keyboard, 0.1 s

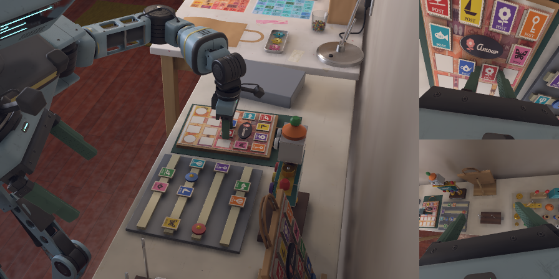R -189 499 541, 65 76 2, -3 5 -100, 110. L 44 921 1209, -1 100 1, -23 1 -97, 37. Base. Camera 951, -1 62 78, 100 1 0

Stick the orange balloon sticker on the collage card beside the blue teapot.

L> r6
